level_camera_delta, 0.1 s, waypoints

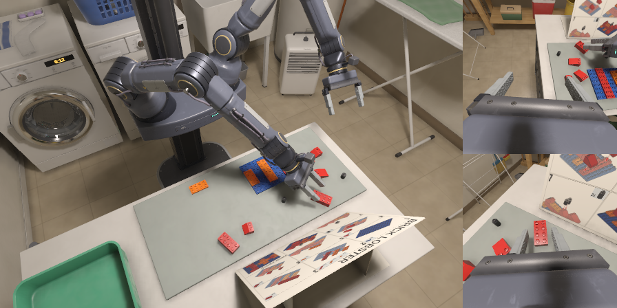R 265 840 456, 68 63 -37, -47 0 -88, 48. L 394 745 739, 25 64 -72, -94 0 -33, 110. Base. Camera 1748, -2 81 59, 100 2 0

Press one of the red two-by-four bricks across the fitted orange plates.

R500500500500502500500 L500500500500500500500 B500499500
